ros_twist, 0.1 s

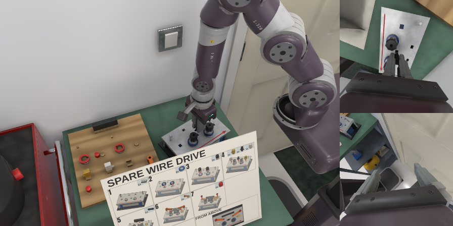R 271 -234 189, 32 59 -74, 82 -56 -9, 94. L 207 411 117, 0 -1 -100, 97 26 -1, 13. Base. Camera -292 706 884, 59 -23 -77, -36 -93 0

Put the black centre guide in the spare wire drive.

right_twist: {linear: {x: 0.000, y: 0.000, z: 0.000}, angular: {x: 0.00, y: 0.00, z: 0.00}}
right_gripper: {position: 0.094}
left_twist: {linear: {x: 0.002, y: 0.000, z: -0.029}, angular: {x: 0.00, y: 0.00, z: 0.00}}
left_gripper: {position: 0.000}
cmd_vel: {linear: {x: 0.000, y: 0.000}, angular: {z: 0.00}}
